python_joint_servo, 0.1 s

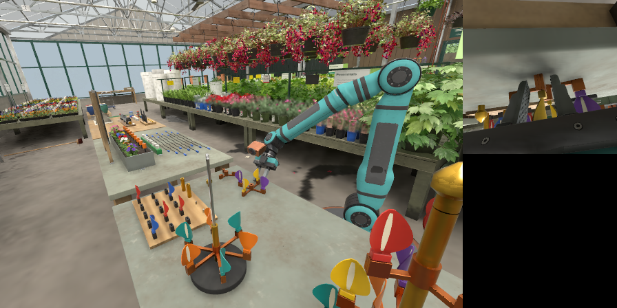R joints 85 -7 135 55 61 -116, 258 -435 20, 72 -2 -69, 3 100 0, 31. Base. Camera 1072 18 509, -75 -56 -35, -58 81 -5
arm.servo_j([1.486, -0.130, 2.359, 0.963, 1.058, -2.026])
arm.gripper.move(0.031)
base.move(0.000, 0.000, 0.000)

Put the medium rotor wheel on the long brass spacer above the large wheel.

arm.servo_j([1.485, -0.129, 2.358, 0.962, 1.058, -2.024])
arm.gripper.move(0.000)
